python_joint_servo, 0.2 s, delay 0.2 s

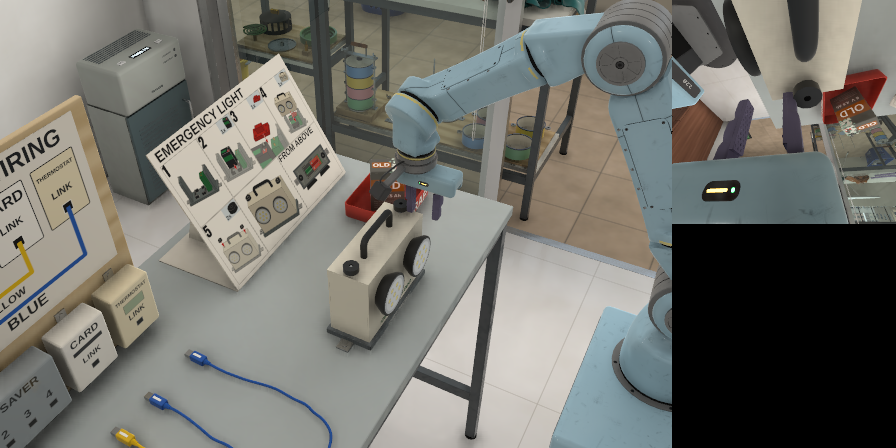R joints -3 20 -2 106 -17 63 74, 517 13 167, 0 0 -100, 100 0 0, 36. Torso joints 457. Camera 115 893 928, 42 -65 -64, -86 -51 -4
arm.servo_j([-0.052, 0.344, -0.028, 1.856, -0.288, 1.103, 1.292])
arm.gripper.move(0.036)
torso.move(0.457)

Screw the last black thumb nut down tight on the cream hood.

arm.servo_j([-0.087, 0.364, -0.019, 1.824, -0.289, 1.113, 1.327])
